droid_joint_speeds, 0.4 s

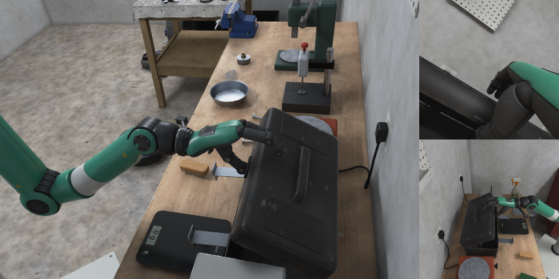R joints 34 8 118 -17 -41 14, 624 -400 247, 53 -53 -66, 47 -47 75, 76, tips 21 10 154, 30 106 155, 6 106 155. Camera 263 -901 832, 33 70 -64, 86 -50 -10

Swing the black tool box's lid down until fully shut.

[0.00, -0.21, -0.03, -0.03, 0.11, 0.07, 0.38, 0.000, 0.000, 0.000, 0.000, 0.000, 0.000, 0.000, 0.000, 0.000]
